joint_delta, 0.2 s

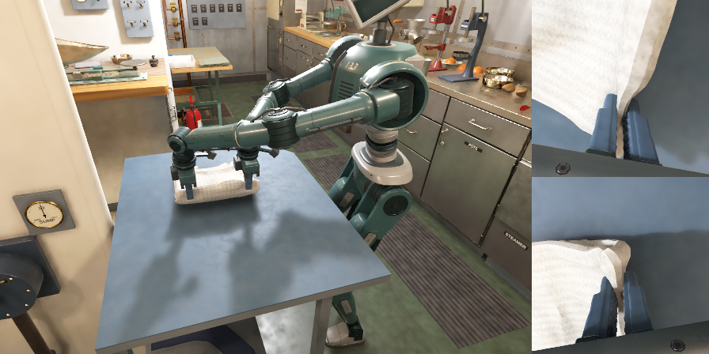R joints 70 -14 -86 60 -115 95 59, 439 117 896, 3 -13 -99, -24 96 -14, 8. L joints 81 17 -99 41 -80 71 37, 628 164 893, 3 -14 -99, -25 96 -15, 8. Torso joints 446. Base. Camera 417 1043 1490, -3 -85 -52, -100 4 0

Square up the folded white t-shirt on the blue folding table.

R521505515520515525508497 L526512501530499521520497 B500500500
